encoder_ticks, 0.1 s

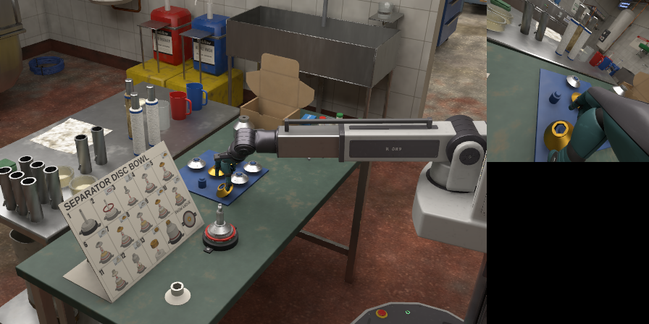R joints -16 86 165 -32 -64 70, 772 131 70, 6 7 -100, 73 -68 0, 50, tips 15 0 122, 15 94 121, 7 36 86, -9 31 78, -18 32 70. Torso joints 678. Base. Camera 96 1568 1077, 33 -80 -51, -92 -39 1
1863,3022,165,1686,1316,2839,50,15,0,122,15,94,121,7,36,86,-9,31,78,-18,32,70,678,0,0,2048

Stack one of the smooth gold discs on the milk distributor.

1863,3022,166,1685,1316,2840,51,15,0,122,15,94,122,7,36,87,-9,31,78,-18,32,70,678,0,0,2048
